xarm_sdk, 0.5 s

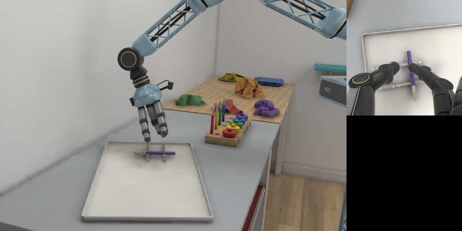R 746 -148 99, -41 18 -90, 30 95 5, 17, tips 0 -21 176, 30 123 159, 0 19 178, -30 125 157. Base. Camera 962 1182 510, -18 -95 -25, -98 18 4
arm.set_servo_cartesian([745.5, -148.2, 98.8, 176.6, -26.2, 164.1])
arm.set_gripper_position(94)
arm.move_thumb(0.0, -21.3, 175.9)
arm.move_index(30.3, 122.8, 158.7)
arm.move_middle(0.0, 18.8, 178.0)
arm.move_ring(-30.3, 124.8, 156.6)
base.move(0.0, 0.0, 0.0)

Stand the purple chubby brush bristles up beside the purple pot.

arm.set_servo_cartesian([785.5, -126.6, 66.9, 179.9, -34.5, 173.1])
arm.move_thumb(0.0, -21.4, 176.2)
arm.move_index(30.3, 125.3, 156.4)
arm.move_middle(0.0, 19.2, 178.1)
arm.move_ring(-30.3, 124.5, 156.1)
